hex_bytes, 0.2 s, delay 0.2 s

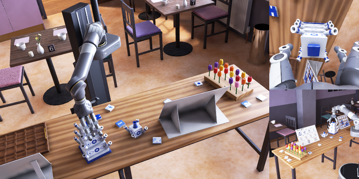R -384 1074 1125, 1 100 0, 49 0 -87, 143, tips 0 -85 177, 30 124 157, 0 81 179, -30 123 159. Base. Camera 1296, -6 60 80, 99 10 0

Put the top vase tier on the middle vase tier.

91A85474F8008008003DD80082D80980080080080079C807800800800800800800
